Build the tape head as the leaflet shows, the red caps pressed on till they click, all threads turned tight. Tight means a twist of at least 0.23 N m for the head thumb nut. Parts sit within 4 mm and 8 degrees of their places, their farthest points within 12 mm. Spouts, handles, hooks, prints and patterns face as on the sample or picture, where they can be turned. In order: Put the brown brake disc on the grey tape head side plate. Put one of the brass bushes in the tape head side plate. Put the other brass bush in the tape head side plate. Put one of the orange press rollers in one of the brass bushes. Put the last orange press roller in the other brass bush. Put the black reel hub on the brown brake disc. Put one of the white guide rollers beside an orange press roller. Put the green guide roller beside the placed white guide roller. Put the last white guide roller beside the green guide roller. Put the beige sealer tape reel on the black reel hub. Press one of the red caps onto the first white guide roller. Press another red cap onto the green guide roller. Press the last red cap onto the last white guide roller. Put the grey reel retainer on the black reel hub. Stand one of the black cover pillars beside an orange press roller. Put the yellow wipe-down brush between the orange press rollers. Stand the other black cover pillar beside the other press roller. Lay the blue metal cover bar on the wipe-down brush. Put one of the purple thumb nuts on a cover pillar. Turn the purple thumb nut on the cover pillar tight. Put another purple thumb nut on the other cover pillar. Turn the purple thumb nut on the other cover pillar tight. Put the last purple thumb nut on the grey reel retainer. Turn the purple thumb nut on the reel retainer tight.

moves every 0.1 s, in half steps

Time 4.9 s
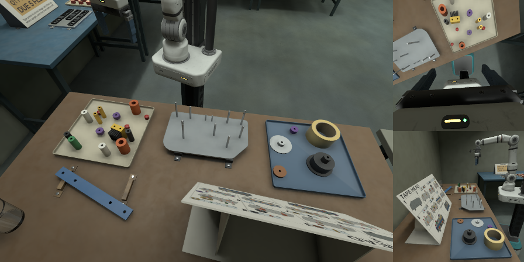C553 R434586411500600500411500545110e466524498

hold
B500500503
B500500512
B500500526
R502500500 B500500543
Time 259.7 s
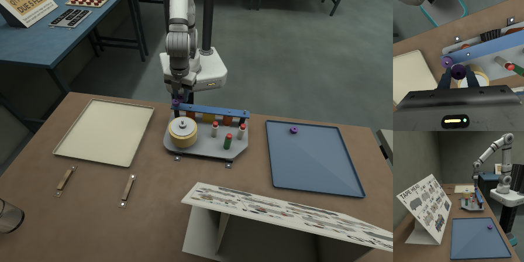C553 R485640393499600500594501465032e487524466

R611496489500464498500
R611496489500464498500
R611494489500464498500
R611494489500464498500
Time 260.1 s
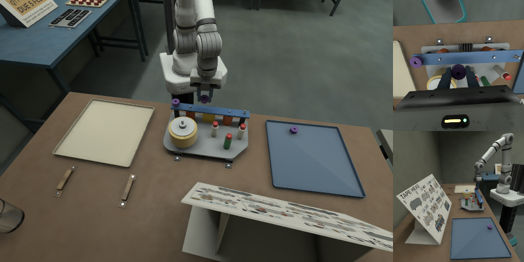C553 R511638391499600500600501494032e491524463

R611496489499464498500
R613498490499464498500
R613498492500464498500
R607502490500466498500
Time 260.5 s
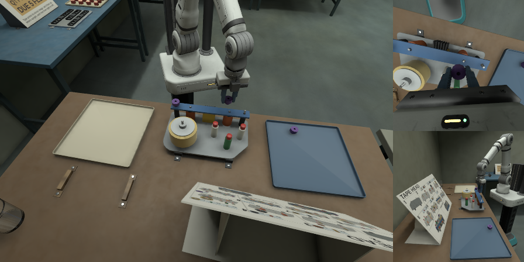C553 R535638389499600500598501520031e498526457

R599510488500468498500
R582520491500472498500
R563526494500480500500
R538526497500490500500
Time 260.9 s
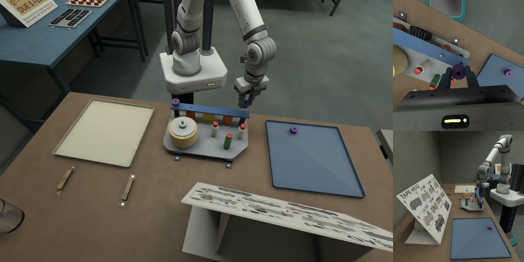C553 R550642388499600500593501537031e507529450

R516522500500496498500
R504514499499498498500
hold
hold
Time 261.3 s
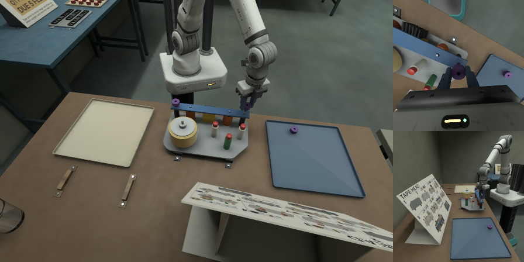C553 R551644388500600499592500538031e509530448

hold
R498504500
R498510501
R500514502
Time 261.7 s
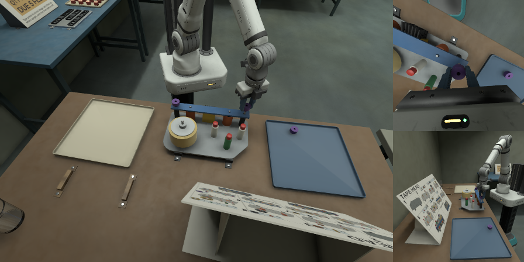C553 R551646388500600499592500538031e509531448

R500514500
R500514500
R500514500
R500514500
